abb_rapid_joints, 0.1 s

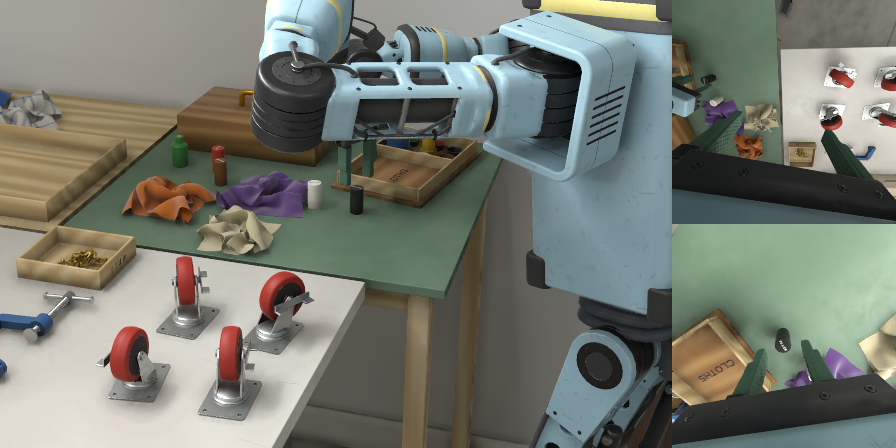R joints 76 -9 -75 52 63 -91 59, 495 75 938, 0 1 -100, 2 100 1, 47. L joints 101 66 -76 123 94 -101 71, 373 312 1155, 14 3 -99, -24 97 -1, 110. Torso joints 520. Base. Camera -774 1424 1748, 63 -64 -44, -71 -70 1
T_ROB_R: MoveAbsJ [76.2,-8.7,-75.0,52.2,62.9,-90.7,59.0], vmax, fine, tool0;
T_ROB_R: g_MoveTo 47.4;
T_ROB_L: MoveAbsJ [101.1,65.9,-76.0,122.8,93.5,-101.0,70.7], vmax, fine, tool0;
T_ROB_L: g_MoveTo 110.0;
Set_torso [519.6];
Set_base [0.0,0.0,0.0];

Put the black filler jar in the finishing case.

T_ROB_R: MoveAbsJ [75.6,-8.9,-75.2,51.5,62.6,-89.9,58.6], vmax, fine, tool0;
Set_base [-0.2,0.1,0.0];
